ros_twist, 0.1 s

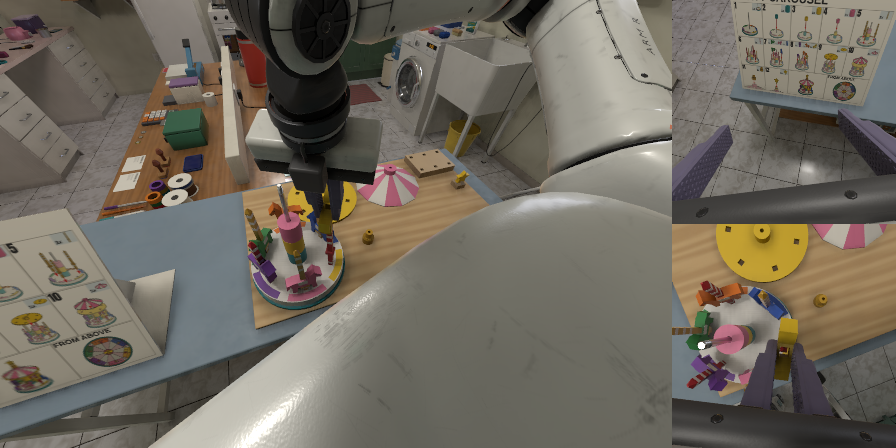R 332 -183 226, 16 -19 -97, -75 -67 0, 17. L 234 420 351, 65 0 -76, 0 -100 0, 128. Base. Head -37 52. Camera 130 -46 498, 49 -38 -78, -61 -80 0

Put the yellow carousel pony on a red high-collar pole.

right_twist: {linear: {x: -0.003, y: 0.002, z: -0.009}, angular: {x: 0.00, y: 0.00, z: 0.00}}
right_gripper: {position: 0.000}
left_twist: {linear: {x: 0.000, y: 0.000, z: 0.000}, angular: {x: 0.00, y: 0.00, z: 0.00}}
left_gripper: {position: 0.128}
cmd_vel: {linear: {x: 0.000, y: 0.000}, angular: {z: 0.00}}
head: {pan: 0.00, tilt: 0.00}
